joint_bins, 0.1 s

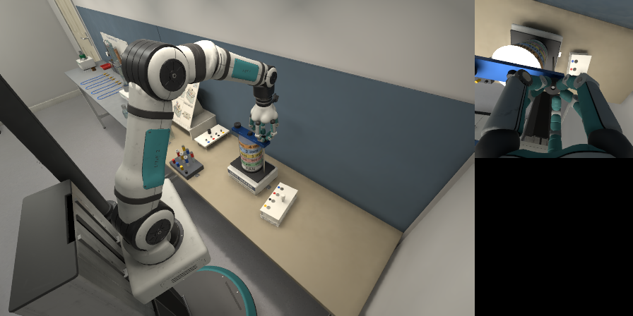R joints -20 22 97 0 61 139, 572 187 1117, 0 0 -100, -48 -88 0, 26, tips 0 -21 144, 17 -2 143, 11 16 144, -9 22 145, -13 -21 141. Torso joints 751. Base. Camera 139 -397 1696, 33 64 -69, 85 -53 -9

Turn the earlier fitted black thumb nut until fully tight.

128 125 127 128 132 128 55 128 125 128 132 126 129 130 131 128 125 130 128 124 128 129 128 128 128 128
